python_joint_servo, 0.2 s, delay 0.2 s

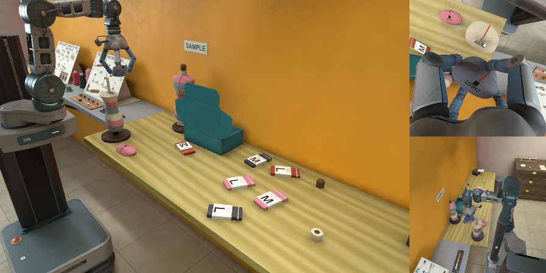R joints -34 -61 0 96 1 83 -60, 171 418 313, 0 1 -100, -90 44 0, 96, tips 0 -55 157, 40 0 155, 0 60 157, -43 0 156. Torso joints 576. Base. Camera 1449 -173 634, -68 59 -44, 66 75 -1
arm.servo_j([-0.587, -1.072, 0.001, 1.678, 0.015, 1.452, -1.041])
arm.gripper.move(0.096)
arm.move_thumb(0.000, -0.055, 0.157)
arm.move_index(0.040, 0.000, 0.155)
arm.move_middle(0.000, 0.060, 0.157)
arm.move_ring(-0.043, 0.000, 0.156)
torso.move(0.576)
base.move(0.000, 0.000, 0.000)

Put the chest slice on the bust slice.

arm.servo_j([-0.604, -1.141, -0.060, 1.669, 0.089, 1.527, -1.274])
arm.gripper.move(0.082)
arm.move_thumb(0.000, -0.025, 0.149)
arm.move_index(0.011, 0.000, 0.143)
arm.move_middle(0.000, 0.013, 0.144)
arm.move_ring(-0.011, 0.000, 0.144)
